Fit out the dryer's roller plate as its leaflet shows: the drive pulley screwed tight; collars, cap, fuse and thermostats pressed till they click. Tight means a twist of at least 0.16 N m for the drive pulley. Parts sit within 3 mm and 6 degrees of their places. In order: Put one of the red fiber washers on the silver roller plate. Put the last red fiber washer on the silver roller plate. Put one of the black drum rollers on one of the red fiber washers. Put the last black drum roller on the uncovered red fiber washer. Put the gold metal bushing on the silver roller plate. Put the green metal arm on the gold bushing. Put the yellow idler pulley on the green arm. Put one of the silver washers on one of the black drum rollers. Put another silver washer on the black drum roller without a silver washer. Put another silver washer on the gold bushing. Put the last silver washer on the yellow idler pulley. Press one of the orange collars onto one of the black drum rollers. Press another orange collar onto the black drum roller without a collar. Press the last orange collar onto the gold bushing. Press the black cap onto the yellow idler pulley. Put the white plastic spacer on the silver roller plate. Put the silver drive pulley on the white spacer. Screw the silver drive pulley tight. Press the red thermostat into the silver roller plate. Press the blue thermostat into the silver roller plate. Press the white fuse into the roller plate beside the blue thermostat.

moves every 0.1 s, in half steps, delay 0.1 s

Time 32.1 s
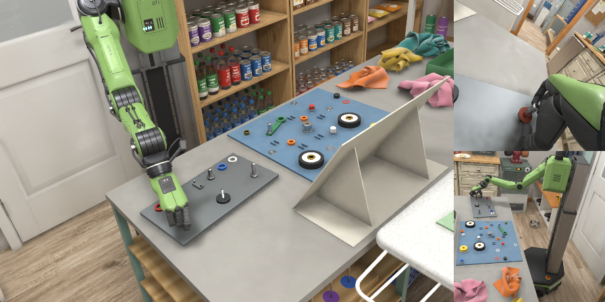C533 R452682451500600500541499409023t516520607i516573607m506543574r490540566e410639539

R491406508
R472426524502504501500
R455460539502508501500
R466488532
R488496513
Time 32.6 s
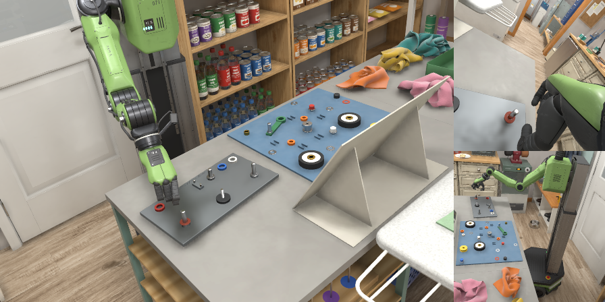C533 R447665456500600500538500408023t516520607i516573607m506543574r490540566e407641541

hold
hold
hold
hold
B500500504
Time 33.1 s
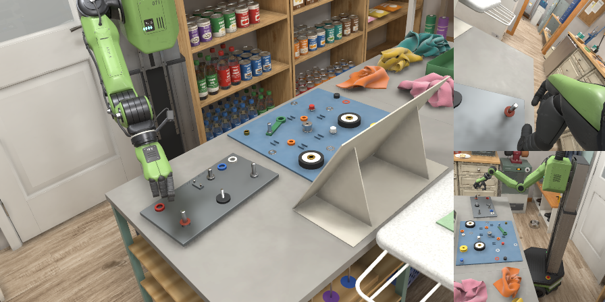C533 R445665457500600500538500407023t516520607i516573607m506543574r490540566e407642542

B500500512
B500500522
B500500530
R502500501 B500500538
R502500501 B500500546
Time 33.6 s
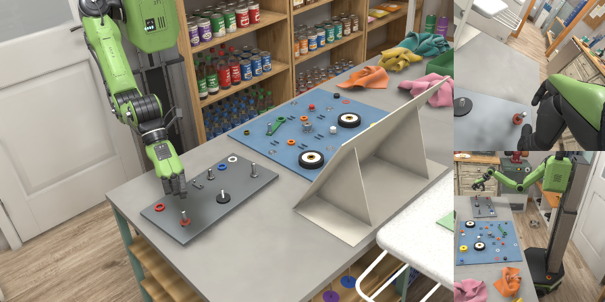C533 R457665460500600500544500410023t516520607i516573607m506543574r490540566e414642541

B500500554
B500500561
R503500500 B500500567
R503500500500500500500 B500500572
B500500577
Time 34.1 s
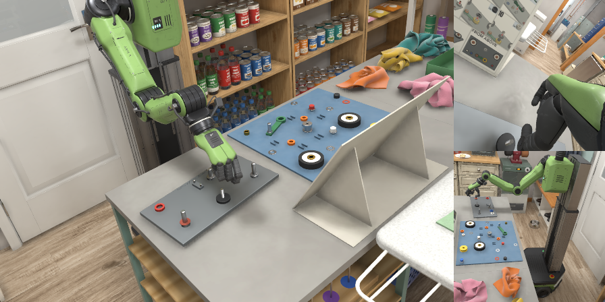C533 R487665470500600500559500420023t516520607i516573607m506543574r490540566e429642542

B500500580
B500500584
B500500586
R501500502 B500500587
B500500587
